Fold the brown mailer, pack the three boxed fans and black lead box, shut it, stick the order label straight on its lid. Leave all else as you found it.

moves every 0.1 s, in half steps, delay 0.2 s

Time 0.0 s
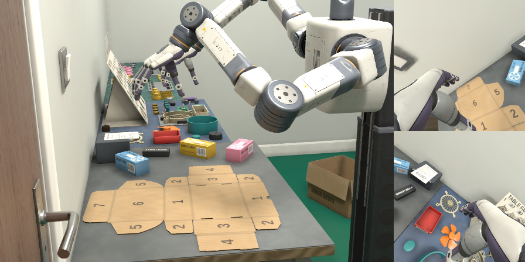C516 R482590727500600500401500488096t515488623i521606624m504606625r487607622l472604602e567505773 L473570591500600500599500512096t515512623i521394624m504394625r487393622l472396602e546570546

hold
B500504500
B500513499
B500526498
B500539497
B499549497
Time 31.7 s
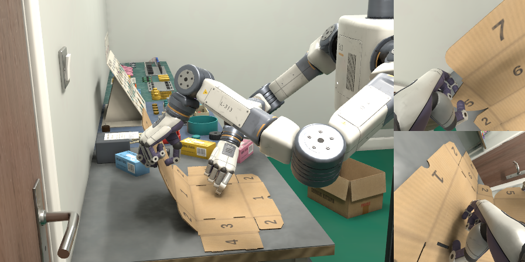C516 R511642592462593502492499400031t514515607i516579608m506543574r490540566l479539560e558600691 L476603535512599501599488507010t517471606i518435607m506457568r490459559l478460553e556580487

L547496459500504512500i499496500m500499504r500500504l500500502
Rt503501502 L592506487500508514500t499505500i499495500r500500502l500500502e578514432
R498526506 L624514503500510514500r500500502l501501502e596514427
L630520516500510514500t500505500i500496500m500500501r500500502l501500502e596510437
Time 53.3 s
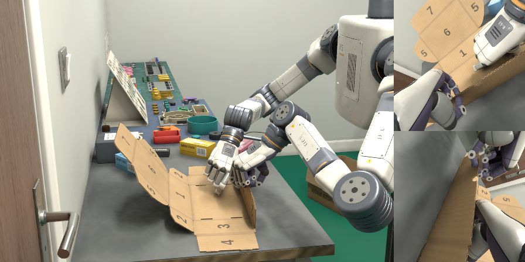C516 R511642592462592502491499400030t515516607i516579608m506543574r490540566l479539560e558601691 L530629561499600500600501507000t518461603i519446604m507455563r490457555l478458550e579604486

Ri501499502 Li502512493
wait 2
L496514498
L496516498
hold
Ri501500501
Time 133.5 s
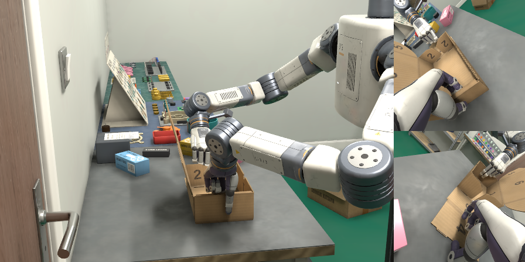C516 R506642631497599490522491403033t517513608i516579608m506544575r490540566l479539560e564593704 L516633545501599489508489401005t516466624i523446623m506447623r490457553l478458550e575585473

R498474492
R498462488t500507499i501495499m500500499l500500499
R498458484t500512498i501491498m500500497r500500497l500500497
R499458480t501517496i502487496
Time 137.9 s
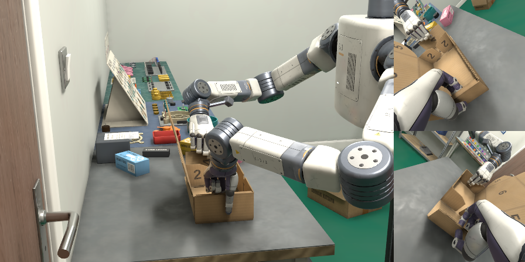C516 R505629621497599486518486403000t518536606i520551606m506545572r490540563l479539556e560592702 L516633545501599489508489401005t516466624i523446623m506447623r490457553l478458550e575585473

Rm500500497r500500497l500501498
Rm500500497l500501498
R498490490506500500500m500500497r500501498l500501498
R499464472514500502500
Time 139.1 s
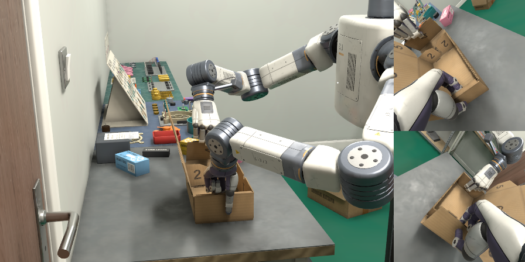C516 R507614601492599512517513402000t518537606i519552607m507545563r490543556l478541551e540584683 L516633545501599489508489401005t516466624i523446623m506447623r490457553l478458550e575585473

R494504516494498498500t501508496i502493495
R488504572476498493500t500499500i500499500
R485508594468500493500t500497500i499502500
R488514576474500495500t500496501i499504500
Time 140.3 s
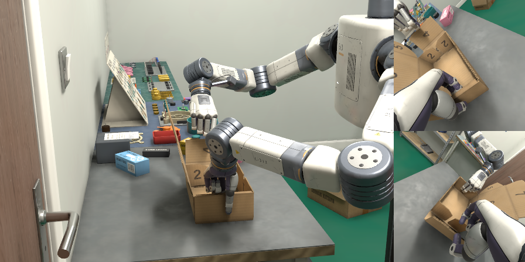C516 R506610621497599488517489402015t518525607i518567608m507543571r490540562l479539556e556584704 L516633545501599489508489401005t516466624i523446623m506447623r490457553l478458550e575585473

R495492616488506492500t500501500l500500502
R495496620488506492500
R495496594490506494500r500500501
R495500548l500500501e517482518
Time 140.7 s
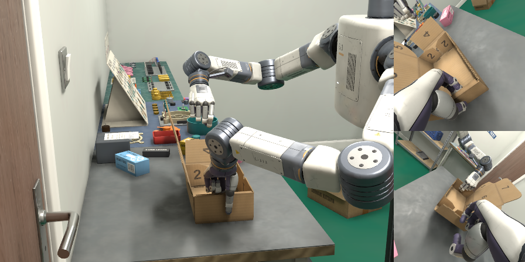C516 R506608641500598481513481403014t518526606i518567608m507544574r490540565l478539558e567580715 L516633545501599489508489401005t516466624i523446623m506447623r490457553l478458550e575585473

R496502512500500498500
hold
hold
R496502498
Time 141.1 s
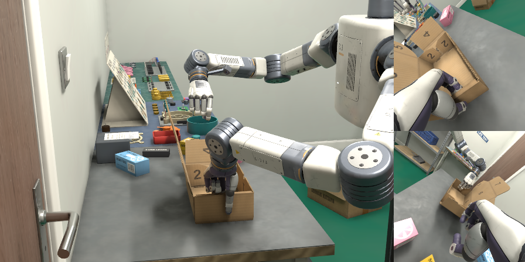C516 R505607650502597478511477403014t518527606i518567608m507544574r490540566l478539559e570577718 L516633545501599489508489401005t516466624i523446623m506447623r490457553l478458550e575585473

hold
Lt501485495i500501499m500503498r500500502
Lt500495499i500501500m500501500r500500501
Lt500501500i500499500m500499500
Lt500503500i500497501m500497501
Li500497500m500497500r500500501
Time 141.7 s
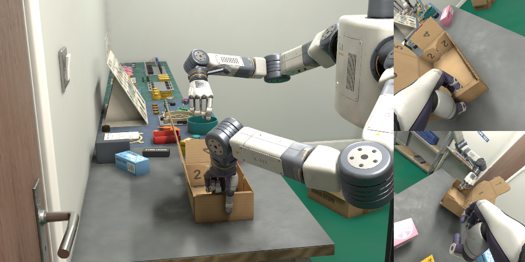C516 R505607650502598478511478403014t518527606i518567608m507544574r490540566l478539560e570577718 L516633545501599489508489401006t516467624i523445623m506446623r490457553l478458550e575585473

Li500499500
hold
Lt500498499
Lt500498499
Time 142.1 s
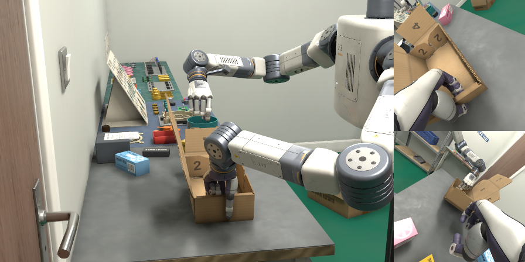C516 R505607650502598478511478403014t518527606i518567608m507544574r490540566l478539560e570577718 L516636545503599489508489401013t515471624i523443623m506444623r490457553l478458550e575586473

hold
Lt501497499
hold
Lt501496500
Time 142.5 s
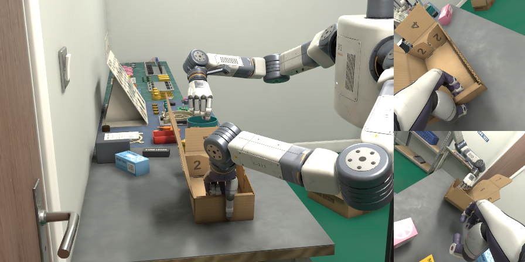C516 R505607650502598478511478403014t518527606i518567608m507544574r490540566l478539560e570577718 L517636545503599489508489401012t515471624i523443623m506444623r490457553l478458550e575586473

hold
L504500500
hold
L504502500t501496499
hold
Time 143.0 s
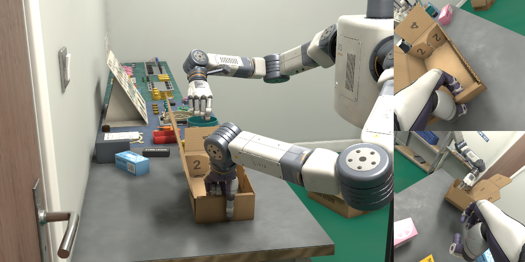C516 R505607650502598478511478403014t518527606i518567608m507544574r490540566l478539560e570577718 L517636545503599489508489401012t515470624i523443623m506444623r490457553l478458550e576586473

hold
Lt501499499i500497500m500495500r500501501l500500501
Li500494501m500493501r500501504l500501503
Lt501500500i501493502m500493502r500502508l501503504
L500500500l501501504
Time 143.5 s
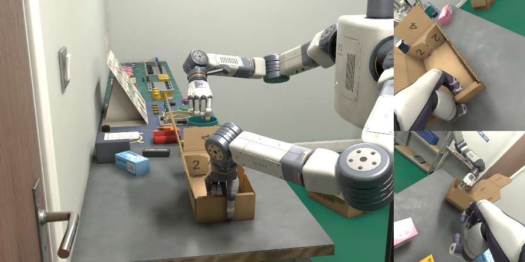C516 R505607650502598478511478403014t518527606i518567608m507544574r490540566l478539560e570577718 L517636545503599489508489401015t515470624i523441624m506440623r490458554l478459552e576586473

Lt501502500i501495501m500495501r499502510
Lt500503500i500496500r499501509l500500502
Lt500503500r500501508l500500502
Lt500502500r500500506
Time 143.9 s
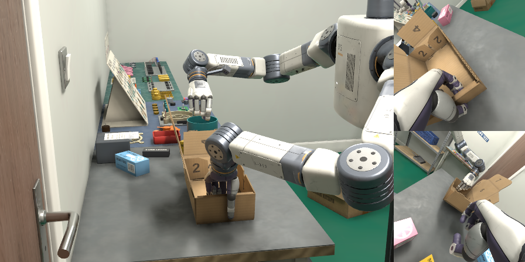C516 R505607650502598478511478403014t518527606i518567608m507544574r490540566l478539560e570577718 L517636545503599489508489401026t516474624i524433625m506433625r490460567l478460556e576586473

Lt499503500i500497500m500497500r500500504l500500502
L500502502r500500503
L500504504500498500500t499504500i500496500m500496500r500500502
L500504506502498502500l501500501
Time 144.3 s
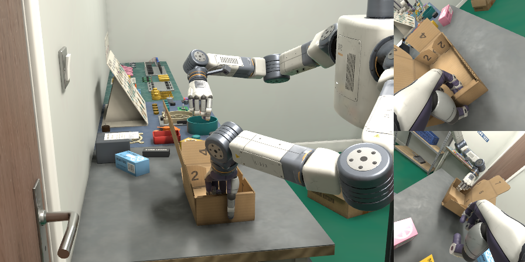C516 R505607650502598478511478403014t518527606i518567608m507544574r490540566l478539560e570577718 L517635545503599489508489401031t515476624i524430625m506430625r490460569l478460558e576586473

L498502508502498502500t500504500i500496500m500496500r500500499
L498498508500498502500r500500498
L498496508500498502500t500501500i500499500m500499500l500501501
L498490504504498502500r500500498
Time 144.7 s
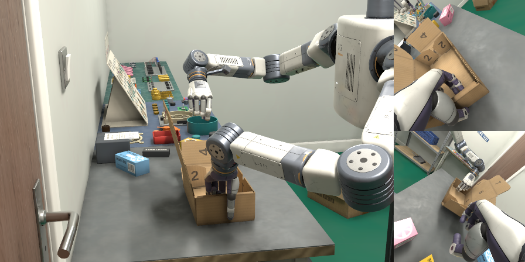C516 R505607650502598478511478403014t518527606i518567608m507544574r490540566l478539560e570577718 L517636547502599490510490401039t515480624i524427625m506426625r490460569l479460559e576586473

L500480502508498502500t500496500i500503500m500503500r500500497
L500472498512498502500t500492499l500500499
L500466496512500502500t501483497i499507499m500506498r500500497l501499498
L500476498510500500500t502476494i499510498m500509497r500500497l501499497
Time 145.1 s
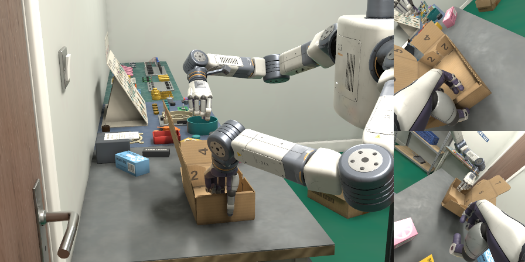C516 R505607650502598478511478403014t518527606i518567608m507544574r490540566l478539560e570577718 L517632547500600494511494401035t515478624i524429625m506428625r490460566l478461560e577586472

Lt500504501i500499501m500500501r500500501l500500501
Lt499513503i501495501m500496502
L500500500t498517503r500500502l500500502
Lt499506501
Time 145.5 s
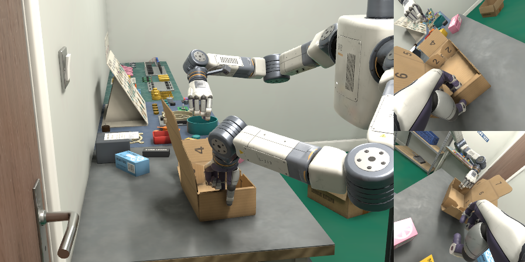C516 R505607650502598478511478403014t518527606i518567608m507544574r490540566l478539560e570577718 L517629547500600499511499401030t515475624i524430625m506430625r490460566l478461559e578585471

Lt500501500
Lt500496500i500503500m500503500
L508504504502490500500t501492499r500500499
L516508508504480500500t500495500m500503500
L516514506502482500500t500497500
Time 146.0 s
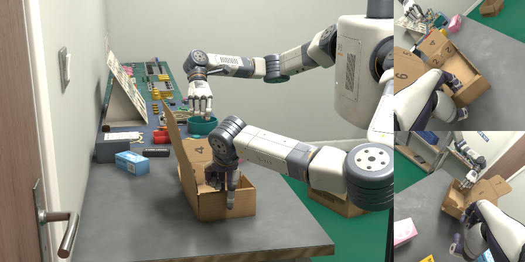C516 R505607650502598478511478403014t518527606i518567608m507544574r490540566l478539560e570577718 L517629547500600499512499401031t515476625i524430625m506430625r490460566l479461559e579585471

L508520502t501487497i499507499m500507498r500500498l500500499
L502518500t500497500i500501500m500502500r500500501l500501500
Lt501488496i499506498m500506498r500499500l500500499
Lt499505501i500500501m500499501r500500503l501500501
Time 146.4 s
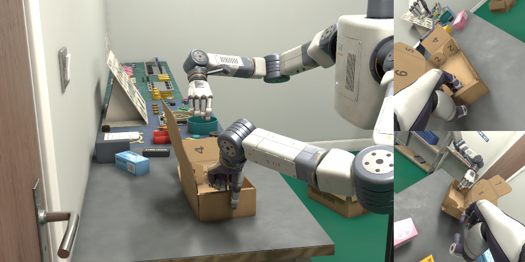C516 R505607650502597478511478403014t518527606i518567608m507544574r490540566l478539560e570577718 L519631549499600500522501402016t516467623i523435625m506435624r490460563l478461559e581586470

Lt499506501i500500501
Lr500500504
L502514498t500503501r500500504
L502518496t501500500r500500505
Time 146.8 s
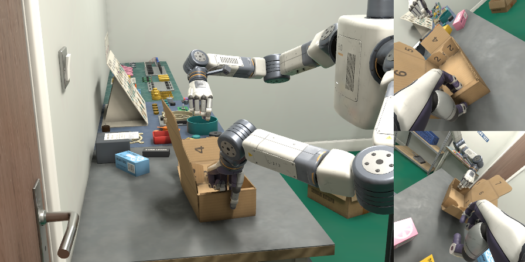C516 R505607650502598478511478403014t518527606i518567608m507544574r490540566l478539560e570577718 L519631549499600500521501402020t515471624i523436626m506436625r490459563l479461559e581586470

L502520496t500499500
Lr500500506
hold
Lr500500507
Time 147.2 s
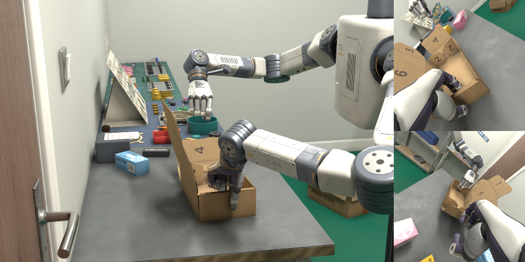C516 R505607650502597478511478403014t518527606i518567608m507544574r490540566l478539560e570577718 L519631549498600500521501402021t515471624i523436626m506435625r490459563l479461560e582586469

hold
L498502498500500500500r500500508
L500500498500500498500
L502502496500500494500r499500507
L504504492502500492500
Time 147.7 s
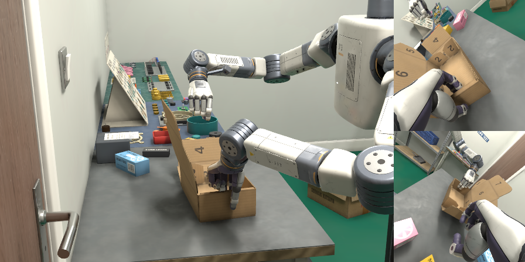C516 R505607650502598478511478403014t518527606i518567608m507544574r490540566l478539560e570578718 L519630549497600501522501402021t515471624i523436626m506435625r490460567l479461560e582586469

L504508490504500494500r499500504
L504516492504502496500r500500503
L504526494502502498500
hold
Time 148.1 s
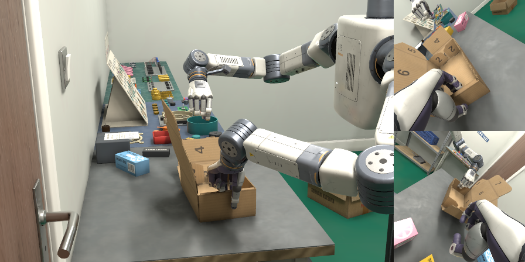C516 R505607650502597478511478403014t518527606i518567608m507544574r490540566l478539560e570577718 L519630548499600503521503402021t515471624i523436626m506435625r489460570l479461560e583585468

Lr500500502
L504524496r500500501
hold
Lr500500502
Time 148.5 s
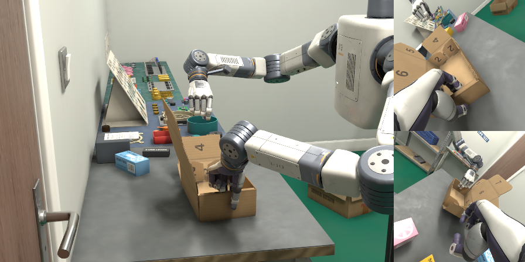C516 R505607650502597478511478403014t518527606i518567608m507544574r490540566l478539560e570577718 L519630548498600503521504402021t515471624i523436626m506435625r490460566l479461560e583586468

hold
hold
hold
hold
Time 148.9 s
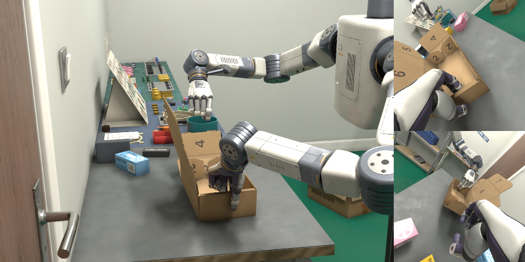C516 R505607650502597478511478403014t518527606i518567608m507544574r490540566l478539560e570577718 L519631548498600503521504402021t515471624i523436626m506435625r490460564l479461560e583586468

L504522500r501500505
L504522502
L504522502
L504524502r500500506
hold
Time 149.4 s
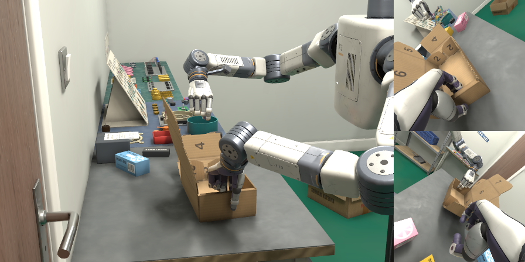C516 R505607650502597478511478403014t518527606i518567608m507544574r490540566l478539560e570577718 L519631549498600503521504402021t515471624i523436626m506435625r491460564l479461560e583586469

Lr499500506
Lr499500507
hold
hold
Rt500499503i499502504m500500503
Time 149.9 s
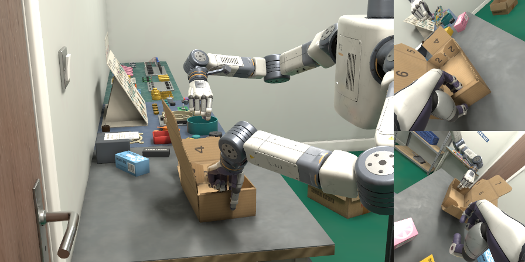C516 R505607650502597478511478403014t518527606i518567608m507544574r490540566l478539560e570577718 L519631549497600503521504402021t515471624i523436626m506435625r490460564l479461560e582586469

Rt500490512i500513514m499502518 Lr500499507
Rt499477517i501527517m498522541
Rt499468514i505532511m499544545
Rt500472505i505524502m501554532 Lr499500507
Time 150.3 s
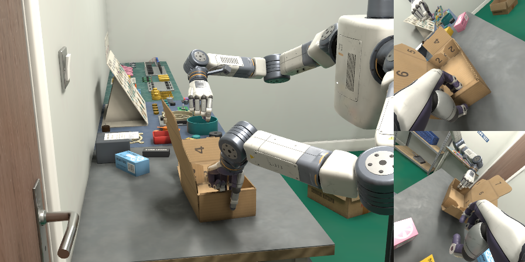C516 R505607650502597478511478403024t518521614i517576618m506544586r490540566l478539560e570577718 L519631549497600503521504402021t515471624i523436626m506435625r490460565l479461560e583586469

Rt498484500i505511499
Rt498493498i503503499m501523501 Lr500500507
hold
hold
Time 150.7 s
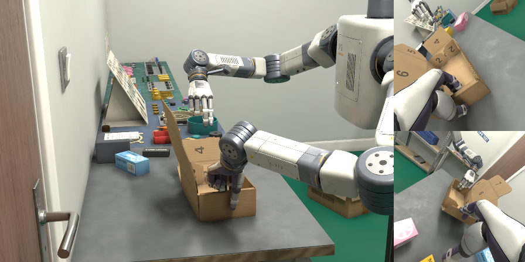C516 R505607650502597478511478403096t516489624i522605624m506598627r490540566l478539560e570577718 L519631549497600503521504402021t515471624i523436626m506435625r490460565l479461560e583586469

R473538477498490500500t500501501i500498501m500499500 Lr500499507
R453570455494482498500t500504501i500495501m500496499
R464572427486482496500t500509502i500495502m500499500
R488548412478490495500t500503501i500495501m500497500
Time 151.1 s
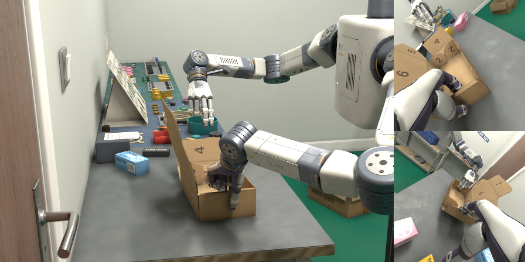C516 R503612647503597477515476404096t515489623i524605625m506605626r490540566l478539560e564583712 L519631549497600503521504402021t515471624i523436626m506435625r490460566l479461560e583586469

R511530406466496493500t500506502m500497501 Lr499500507
R514522412456500491500t500514503i500493502m500491501r500500497l501500498
R514522424456502491500t500526502i499488502m500487500
R510522436460502491500t501527501i499487501m500487499r500500497l501500497e513546464
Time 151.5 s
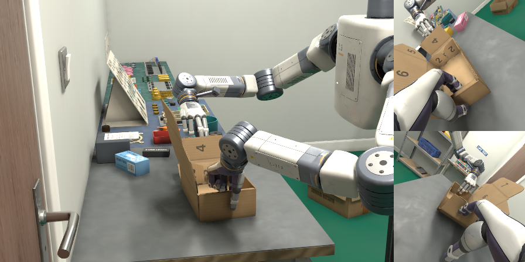C516 R502621627510589455519454413085t515498626i523598626m506599626r490540566l478539559e561594701 L519631549497600503521504402021t515471624i523436626m506435625r490460566l479461560e583586469

R509520446466500493500t501523498i499488500m500489499r500500497l501500497e509538466 Lr500500506
R507518454472500495500t501514497i500492499m500492499r500500497
R507512462482500496500t499487498i502499498m500495500r500500502l500500502
R505508468492500498500i502500497m500499500r500499503
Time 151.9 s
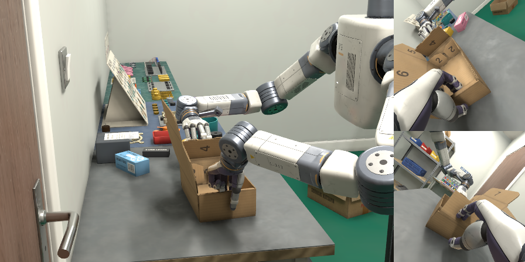C516 R504624615514574434516433428039t516529626i522582628m506584625r490540562l479540555e564603694 L519631549497600503521504402021t515471624i523436626m506435625r490461566l479461560e583586469

R505504470t499481499i502505497m500504500r500500502
R505500472502500500500t500494499i501502498m500501500r500500502l500500502 Lr501499505
R505500470508500502500
R505500466514500502500i499498501
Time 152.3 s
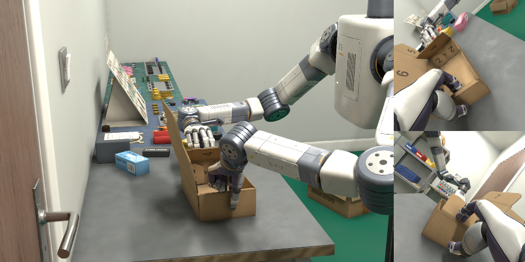C516 R505624610515571432515430430056t515511625i524583624m506581624r490540564l479539558e564605692 L519631549497600503521504402021t515471624i523436626m506435625r490461566l479461560e583586469

R507500458524500505500t500508499i499495501m500499501r500501500
R507498454532500505500t501516498i499491501m500493500r500501498l500500497
R505502462542500507500t501517498i499491500r500500497
R503506472546500509500t500505500i500497500m500497500r500500497 Lr499500505
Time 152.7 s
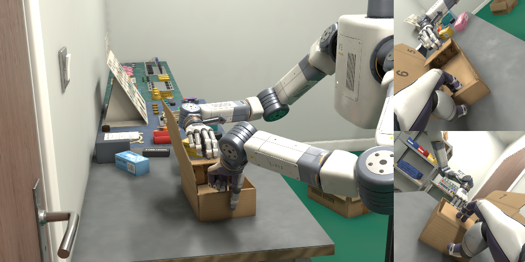C516 R507623603513581442517441421046t515518624i524579625m506579624r490540565l479539559e561603691 L519631549497600503521504402021t515471624i523436626m506435625r491460566l479461560e583586469

R500510484546500511500t500502501i500498500m500497501r500500497l500501498
R500514488544500509500t500502500r500501499l500500499e464464501
R498518494540500507500t500504499i500498500
R498518496536500507500t500506499i500497500m500497500l501500501 L504524496
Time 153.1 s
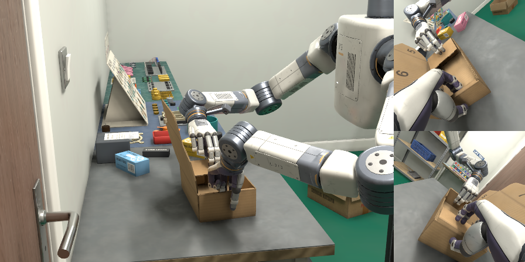C516 R508625600507594467520466408038t516522624i523574625m506575624r490540562l478540556e554596692 L519631549497600503521504402021t515471624i523436626m506435625r490460565l479461560e583586469

R500522494544500509500
R500526490554500511500i500497500m500497500
R498526490556500512500t500503500i500497500m500497500
R498524492548500509500t500505500i500497500m500497500 Lr500500506
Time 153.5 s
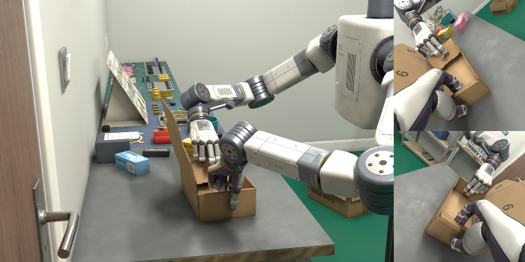C516 R508629601501600496521496402032t515525623i523572625m506572624r491541562l479540556e546590688 L519631549497600503521504402021t515471624i523436626m506435625r490460565l479461560e583586469

R498520498530500507500t501507499i500497500m500497500
R496514504t501509498i500497499m500496499
R496508506t501510497i500496499m500496499l500500499
R496504504498500498500t501510498i500496499m500496499r499500499
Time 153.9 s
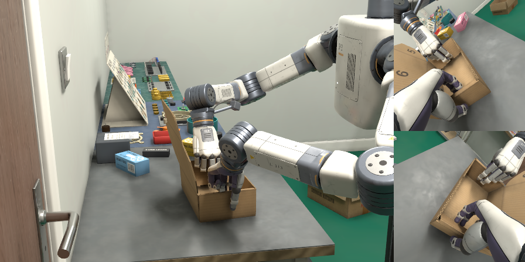C516 R507633601495597524520524405026t516527623i523568625m506569624r491541562l479540556e541588682 L519631549497600503521504402021t515471624i523436626m506435625r490460565l479461560e582586469

Ri499495499m500495499
R498502500498500500500t500509498l500500499
Rt501510497i499494499m500493498r500500499
R496502502t501512497i500494499m500493498
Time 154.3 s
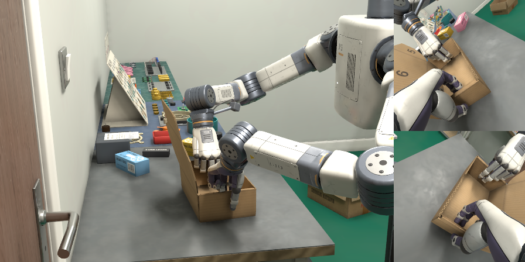C516 R507633602495597523521524405021t516531623i523566624m506567624r490541561l479540555e542588682 L519631549497600503521504402021t515471624i523436626m506435625r490460565l479461560e583586469

R496502502t501513496i500493499m500493498r500500499
R496500504496500498500t501515496i499493499m500492498l500500499
R496500506482500496500t502516495i499492498m500491497r500500498
R496498508468500493500t502518495i499491498m499490497
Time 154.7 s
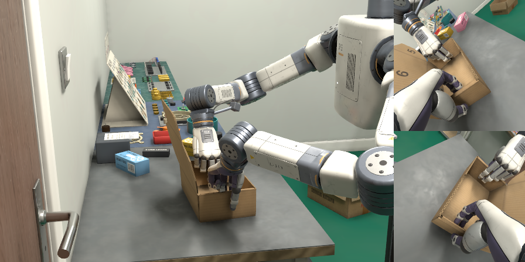C516 R507633602495597523521523405018t516532623i524565625m506566624r490541561l479540555e542588683 L519631549497600503521504402021t515471624i523436626m506435625r490460565l479461560e583586469

R494496512460502491500t502520493i499491497r500500498l501501499
R494498514462502491500t502523492r500499498
R494502512488504498500t503526490i499494498r500499499
R494504506516504504500t503528489r500499499l500500499 Lr500501505
